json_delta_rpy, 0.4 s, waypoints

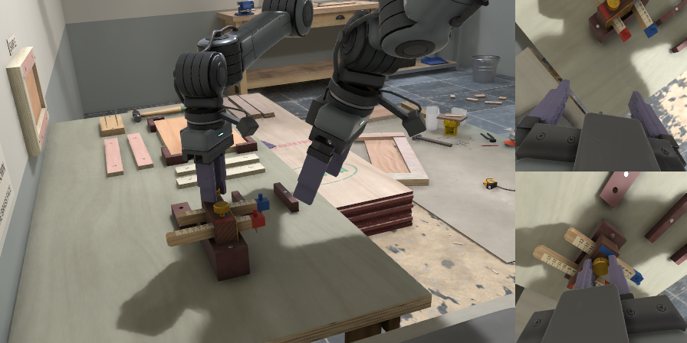R 309 32 118, 0 0 -100, -66 -75 0, 24. L 184 213 191, 25 -25 -93, -71 -71 0, 94. Base. Camera 445 822 482, -25 -89 -38, -95 29 -6

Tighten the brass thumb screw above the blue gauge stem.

{"right": {"position": {"x": -0.3, "y": -0.1, "z": 0.0}, "rotation": {"roll": -0.1, "pitch": 0.0, "yaw": -9.4}, "grip": 0.37}, "left": {"position": {"x": -0.5, "y": -0.9, "z": -0.1}}, "base": {"forward": -0.1, "left": 0.0, "turn_left": 0.0}}
